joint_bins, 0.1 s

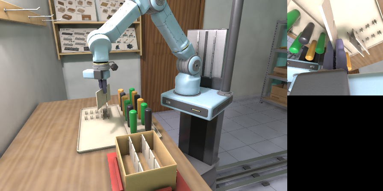R joints 13 35 5 94 -20 60 -54, 592 -92 196, 0 0 -100, 51 -86 0, 2. Torso joints 515. Camera 996 536 427, -68 -66 -33, -69 72 -2

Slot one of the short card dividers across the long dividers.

117 130 125 123 129 132 148 0 128
